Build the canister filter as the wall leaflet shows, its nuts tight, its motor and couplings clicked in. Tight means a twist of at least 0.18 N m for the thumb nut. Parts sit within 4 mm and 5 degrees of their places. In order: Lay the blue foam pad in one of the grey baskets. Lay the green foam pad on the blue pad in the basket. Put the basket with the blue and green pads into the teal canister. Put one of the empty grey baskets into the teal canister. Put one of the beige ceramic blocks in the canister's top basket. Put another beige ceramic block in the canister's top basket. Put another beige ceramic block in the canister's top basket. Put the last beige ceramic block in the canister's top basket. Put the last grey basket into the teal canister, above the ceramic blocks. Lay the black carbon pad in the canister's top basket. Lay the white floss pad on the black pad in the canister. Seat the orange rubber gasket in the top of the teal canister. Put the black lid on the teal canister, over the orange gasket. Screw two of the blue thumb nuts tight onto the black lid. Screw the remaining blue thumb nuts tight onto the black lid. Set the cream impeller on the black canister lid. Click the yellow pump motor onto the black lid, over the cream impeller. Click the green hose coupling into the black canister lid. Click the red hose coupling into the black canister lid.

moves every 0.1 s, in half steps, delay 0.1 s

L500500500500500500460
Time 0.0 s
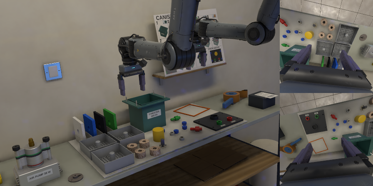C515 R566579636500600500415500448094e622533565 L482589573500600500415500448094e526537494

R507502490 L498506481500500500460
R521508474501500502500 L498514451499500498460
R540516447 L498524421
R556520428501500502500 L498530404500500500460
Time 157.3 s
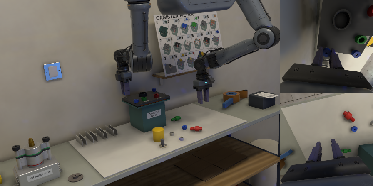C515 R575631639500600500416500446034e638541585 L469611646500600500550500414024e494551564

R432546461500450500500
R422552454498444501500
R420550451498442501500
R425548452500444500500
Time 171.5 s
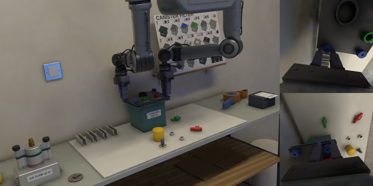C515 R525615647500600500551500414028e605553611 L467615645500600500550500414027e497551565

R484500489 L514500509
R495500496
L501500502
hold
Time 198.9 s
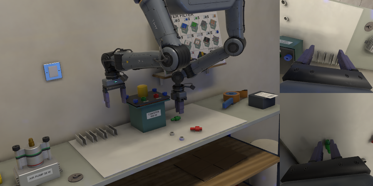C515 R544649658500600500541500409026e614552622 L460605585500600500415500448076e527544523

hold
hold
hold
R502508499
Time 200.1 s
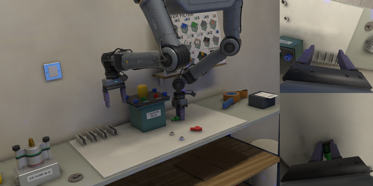C515 R545660658500600500542500409026e610552625 L460605585500600500415500448076e526544523

R500500500500500500483
hold
hold
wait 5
R500484500
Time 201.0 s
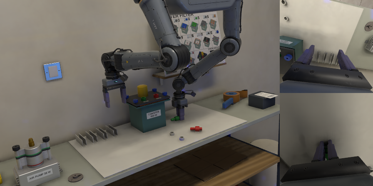C515 R545660658500600500542500409015e609552625 L460605585500600500415500448076e526544523

R506470501
R525472506500498500500
R544480512500494500500
R572494518500492500500
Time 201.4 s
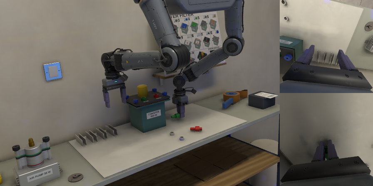C515 R548654659500600500543500410015e617551623 L460605585500600500415500448076e526544523

R592506525500490500500
R601508526500490500500
R592504525500490500500e554486499
R566504517500492500500
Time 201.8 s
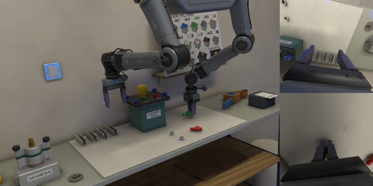C515 R566655663500600500549500413015e627549624 L460605585501600500415500448076e526544523

R539506511
R514504505
hold
R500500500
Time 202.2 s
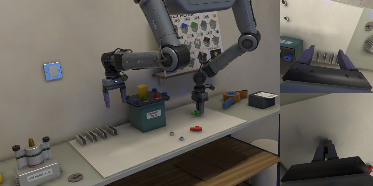C515 R576656666500600500552500414015e632547624 L460605585500600500415500448076e526544523

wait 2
R500504500
R500508500
R500512500
R500516500
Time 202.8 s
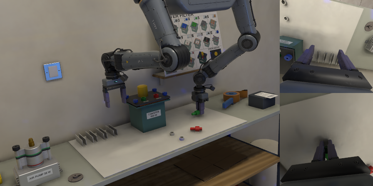C515 R576657666500600500552500414015e632547624 L460605585500600500415500448076e526544523

R500514500
R500508500500500500511
R500504500
hold
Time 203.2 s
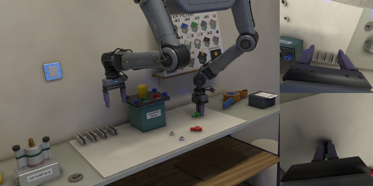C515 R576659666500600500552500414015e631548625 L460605585500600500415500448076e526544523

hold
hold
hold
hold
R500486500
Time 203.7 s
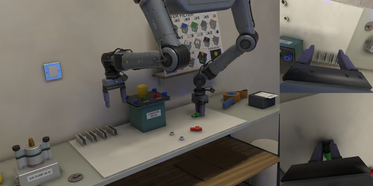C515 R576660666500600500552500414026e630548625 L460605585500600500415500448076e526544523

R500472500500500497500
R496462498504500492500
R489460496508498484521
R479468489517498467500
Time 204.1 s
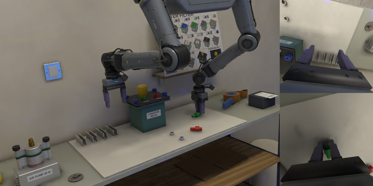C515 R575654666503600501552500415026e633547624 L460605585500600500415500448076e526544523

R472478483526500455500
R474484482526500458500
R484488489521500469500
R493492498513500485500
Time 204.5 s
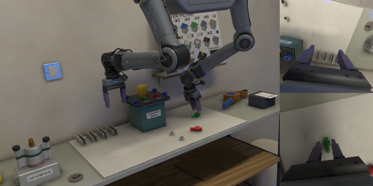C515 R570649663530594517552499415041e626548631 L460605585500600500415500448076e526544523

hold
hold
hold
hold
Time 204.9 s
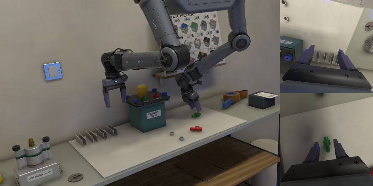C515 R569648662537590523552500415047e623548635 L460605585500600500415500448076e526544523

hold
R499508498
R499518498499502498500
R500534500
R500544503500502500500
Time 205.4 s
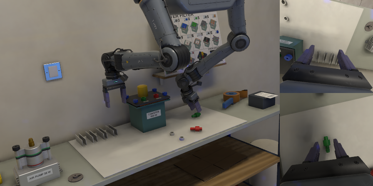C515 R569650662537590522552500414047e621548634 L460605585500600500415500448076e526544523

R498538501
R499526498
R500512500
hold
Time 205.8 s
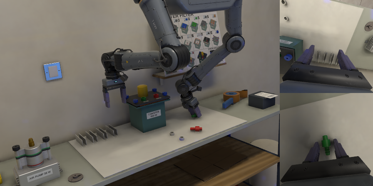C515 R569658662538590522551499414047e615549635 L460605585500600500415500448076e526544523

hold
R500500500500500500470
hold
hold
hold
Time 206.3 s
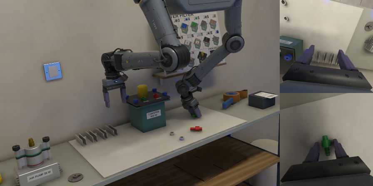C515 R569658662538590522551500414046e615549635 L460605585500600500415500448076e526544523

hold
hold
hold
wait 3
R499484498
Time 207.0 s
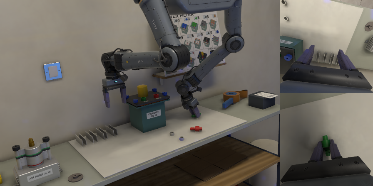C515 R569658662538590522551500414026e615549635 L460605585500600500415500448076e526544523

R494464495501500504500
R481442489500504513500
R466424478498506524500
R447420467500506536500
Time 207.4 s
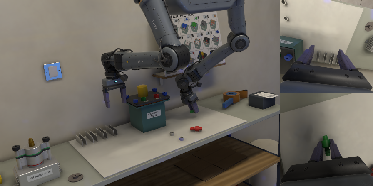C515 R566648661531593521549503413026e621548634 L460605585500600500415500448076e526544523

R434422460498508544500
R429422456495510546500
R426420456494510548500
R426420456494510548500
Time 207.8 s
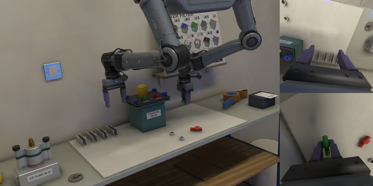C515 R550628650496598517539517409026e636546623 L460605585501600500415500448076e526544524

R425422454492510549500
R419426454489510551500
R414430453487512553500
R406440456484512555500
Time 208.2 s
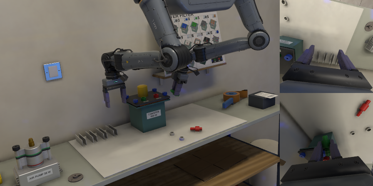C515 R532611640461591511523522405026e639546610 L460605585500600500415500448076e526544523

R398454459481510557500
R392470467478510557500
R387484473475508557500
R389494479476506554500
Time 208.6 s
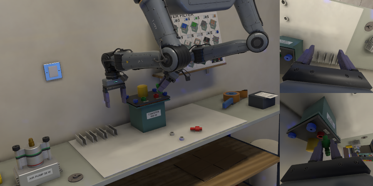C515 R511604633430571504509514401026e634547602 L460605585500600500415500448076e526544523

R401500485476506548500
R431506492482504536500
R462508496490502520500
R484506499496500508500
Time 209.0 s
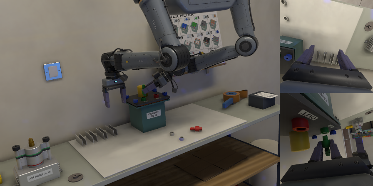C515 R493604631411546498503501400026e622550602 L460605585500600500415500448076e526544523

hold
hold
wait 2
R500504500
R502508499
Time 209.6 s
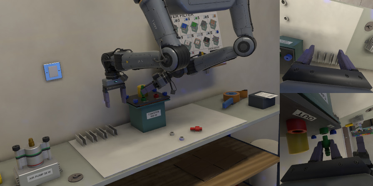C515 R491604630410544498503500400026e620551602 L460605585500600500415500448076e526544523

R502514499
R501522502
R503524500
R507530500499500496500e493502498
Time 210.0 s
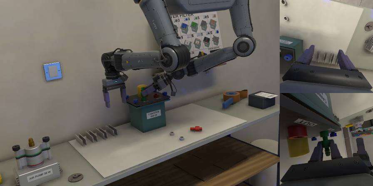C515 R492607630410543498503500400026e619551603 L460605585500600500415500448076e526544523

R510534500500500493500
R514540499500500487500
R516542498
R517540499500500487500
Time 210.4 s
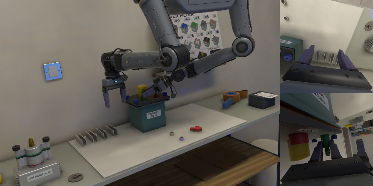C515 R492610630410543497503500400026e618551603 L460605585500600500415500448076e526544523

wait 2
R516536498
R513530497500500490500
R509518498500500493500
R504508499500500497500
R502502499
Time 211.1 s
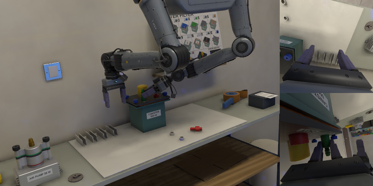C515 R492610630410543497503500400026e618551603 L460605585500600500415500448076e526545523

R500496500500500500500
hold
hold
hold
R500500500
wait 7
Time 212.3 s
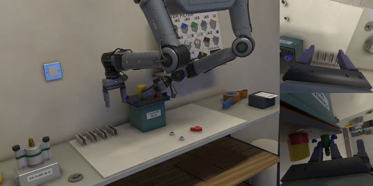C515 R492610630410543497503500400026e618551603 L460605585500600500415500448076e526544523

R500500500500500500516
hold
hold
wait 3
R504498499
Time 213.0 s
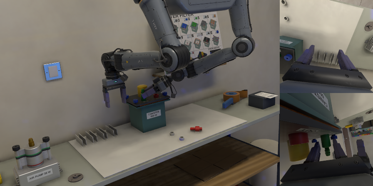C515 R492609631410543497503500400042e618551603 L460605585500600500415500448076e526544523

R523488500
R546478500500500497500
R568478496497500490500
R577484489494500479504
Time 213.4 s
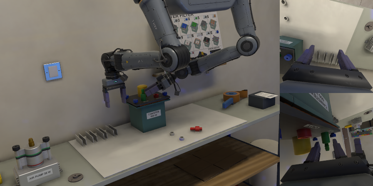C515 R501606630412546497503499400042e627549601 L460605585500600500415500448076e526544523

R577504479494500462500
R573524470491502446500
R570540469489504440500
R572550473490504437500
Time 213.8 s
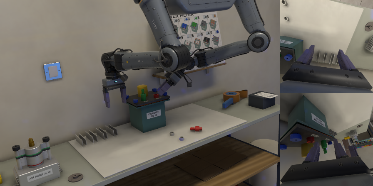C515 R518610624434575494500492400046e635546598 L460605585500600500415500448076e526544523

R575558476490504437500
R575566476491506436500
R575572473494508436500
R578572473494508436500
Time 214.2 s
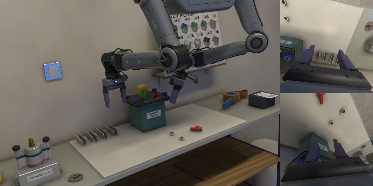C515 R532622620469595491492488401046e632547598 L460605585500600500415500448076e526544523

R579572475496506435500
R576570474499506436500
R575568476501508439500
R570562477502506443500
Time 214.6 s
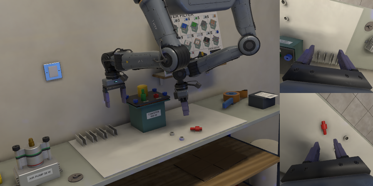C515 R550637614517598489481492402046e624550603 L460605585500600500415500448076e526544523

R551550484503504458500
R527536492502502476500
R512518496
R504506499
